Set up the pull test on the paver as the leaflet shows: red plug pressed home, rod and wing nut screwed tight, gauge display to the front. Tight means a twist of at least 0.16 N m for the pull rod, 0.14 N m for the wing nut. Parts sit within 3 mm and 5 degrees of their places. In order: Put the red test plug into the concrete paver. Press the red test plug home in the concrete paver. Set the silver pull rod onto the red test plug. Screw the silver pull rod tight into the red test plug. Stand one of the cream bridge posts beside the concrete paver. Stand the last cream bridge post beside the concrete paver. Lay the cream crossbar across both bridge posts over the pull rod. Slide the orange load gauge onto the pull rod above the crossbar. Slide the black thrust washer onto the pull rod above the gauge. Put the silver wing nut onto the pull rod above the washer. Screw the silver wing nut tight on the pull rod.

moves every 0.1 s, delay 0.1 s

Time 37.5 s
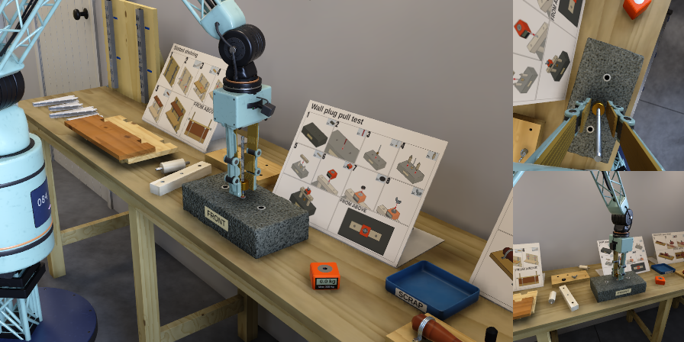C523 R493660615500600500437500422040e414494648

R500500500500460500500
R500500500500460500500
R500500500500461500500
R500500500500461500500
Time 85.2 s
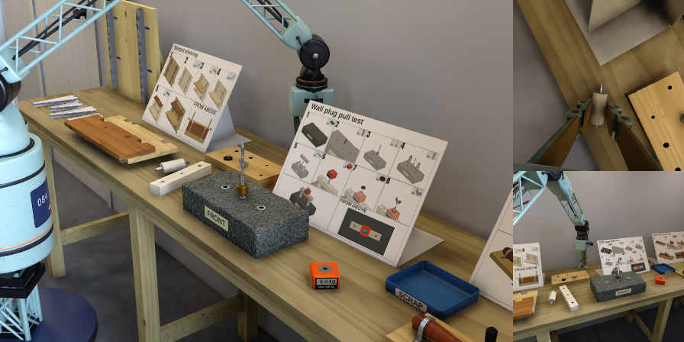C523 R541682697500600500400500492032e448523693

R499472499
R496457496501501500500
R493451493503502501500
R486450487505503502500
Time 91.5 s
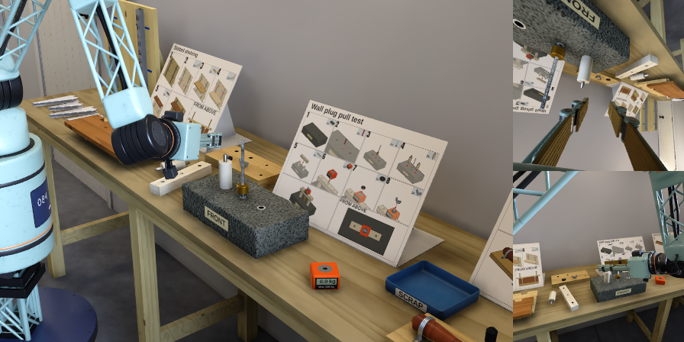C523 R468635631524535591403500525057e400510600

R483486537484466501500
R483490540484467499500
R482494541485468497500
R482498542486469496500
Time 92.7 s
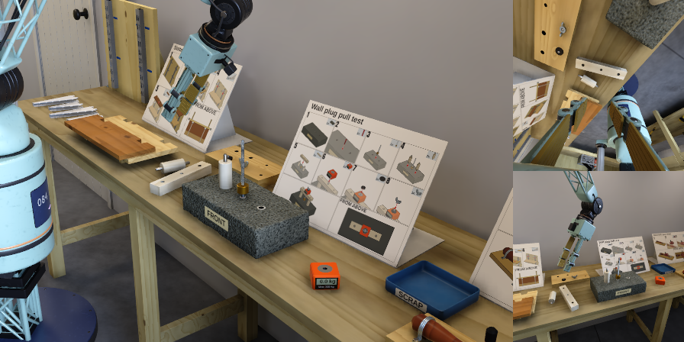C523 R447633680455586525453500412058e401481671

R487522530495469483500
R488526528497468482500
R491532524500468482500
R493537519502468482500
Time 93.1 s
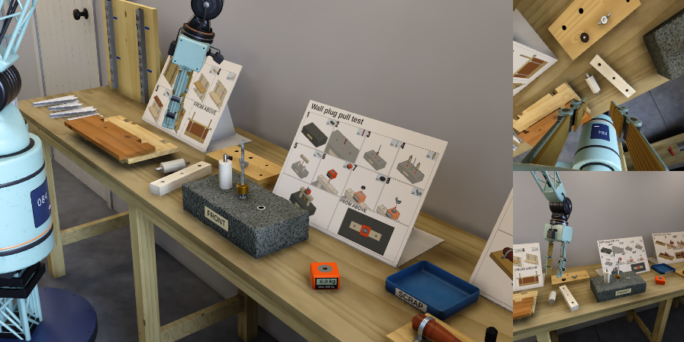C523 R442644693471596500499500400058e391475688

R494542514504469482500
R496542510506472483500
R498535505506479487500
R499524501505486491500
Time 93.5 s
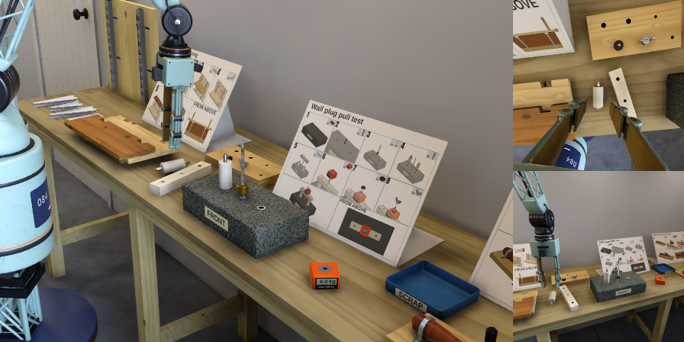C523 R440662699494600497543499410058e388474695

R500512500
hold
hold
R500500499501500500500
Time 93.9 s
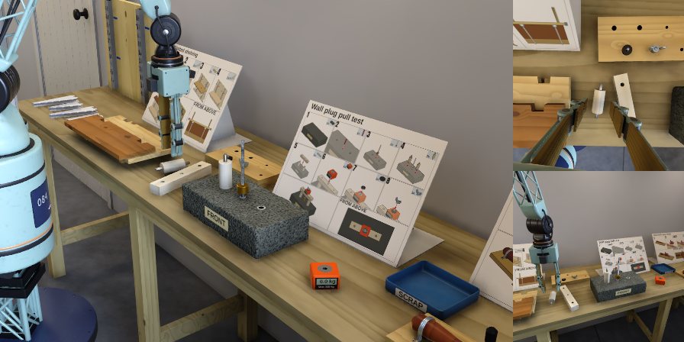C523 R439667699500600500551500414058e391475694

hold
hold
hold
R500510500
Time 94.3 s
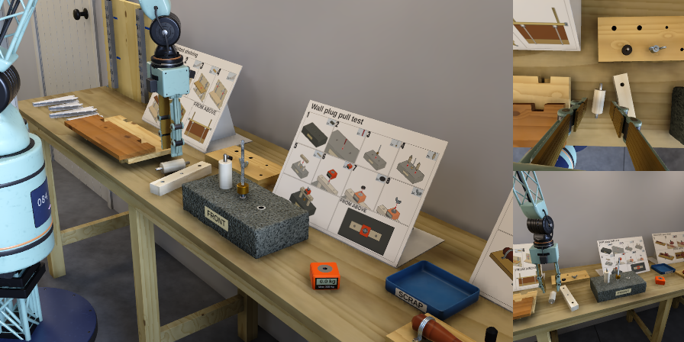C523 R439667699500600500551500414058e391475694

R501519500
R501525500
R499523500
R500520500
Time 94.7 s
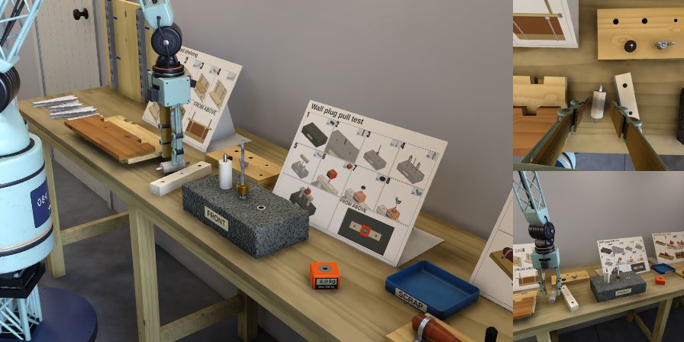C523 R440675699500600500551501414058e398479695

R500516500
R500511500
R500507500
R500503500
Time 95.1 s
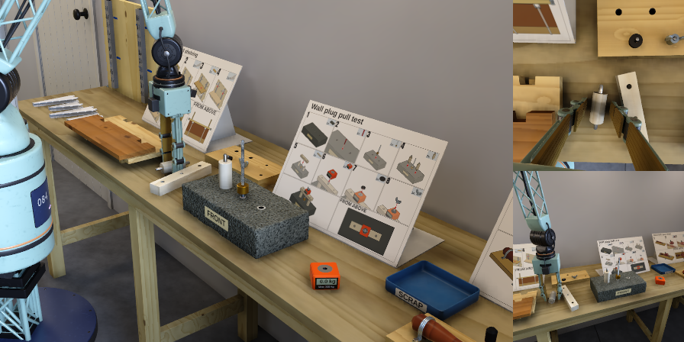C523 R440681699500600500551500414058e406483695

hold
hold
R500500500500500500460
R500500500500500500460
R500500500500500500460
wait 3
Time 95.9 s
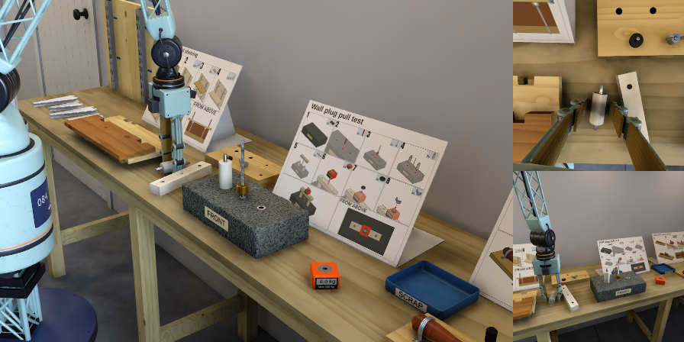C523 R440682699500600500551500414058e406484695

hold
R500500500500500500460
R500500500500500500462
hold
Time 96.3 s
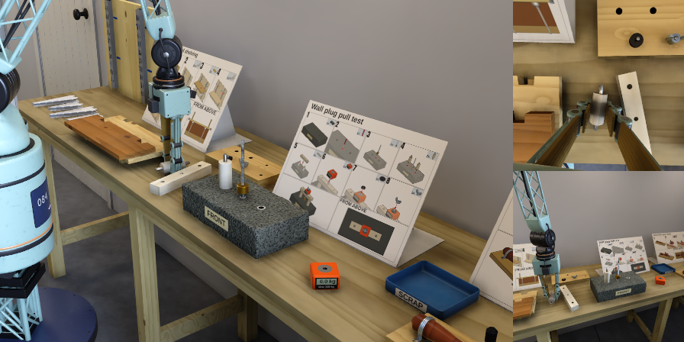C523 R440682699500600500551500414032e406484695

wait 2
R500486500499503501500
R500471499498506503500
R499457497497512507500
R500452495496518510500
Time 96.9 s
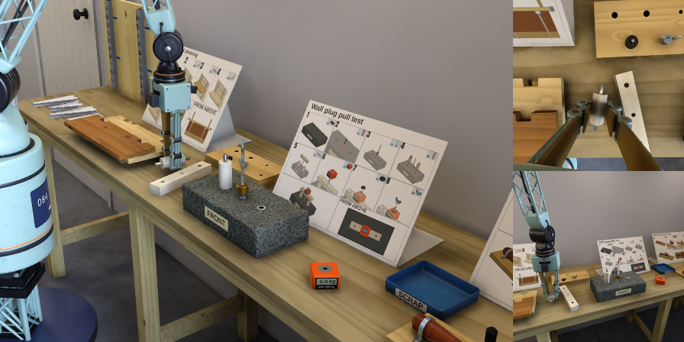C523 R440676699498600499547500412032e401480695

R499447490495522514500
R499447485496525515500
R499450478497526516500
R498454472499526517500
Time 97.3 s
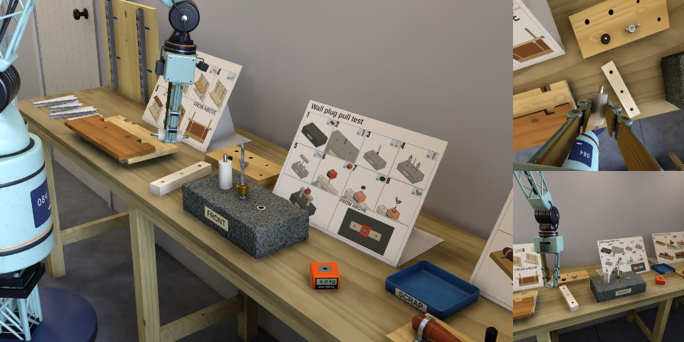C523 R439654695482598497517500401032e388473692

R499460463500525517500
R499468456501524517500
R499477452502522516500
R499485450503520514500
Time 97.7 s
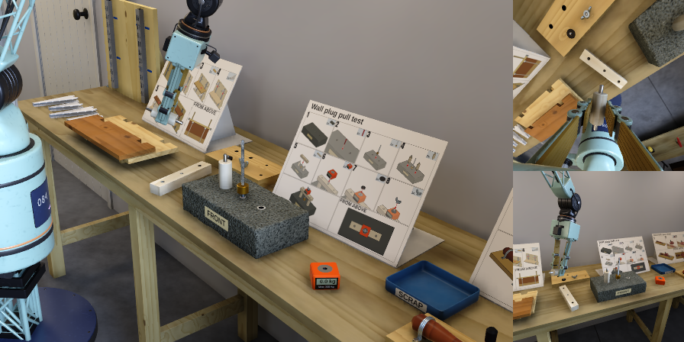C523 R439636680462592509479501402032e388473680

R499490448503519513500
R501493447504518511500
R505494446504518511500
R509494446505520511500
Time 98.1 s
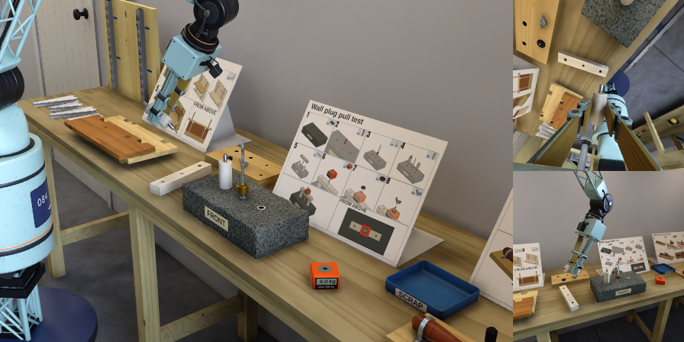C523 R439630658453583528451502413032e396480661

R515494447507521511500
R519494448509521511500
R526494452510522510500
R531494455511523509500
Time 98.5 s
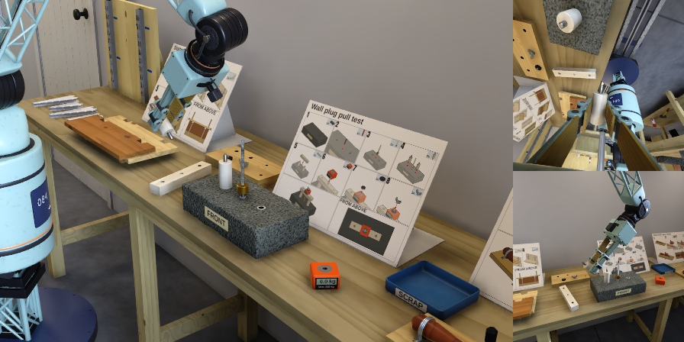C523 R446626633454570554424500435032e406495631

R537493460512523507500
R542493464513524506500
R546493470513523505500
R549494473514523503500
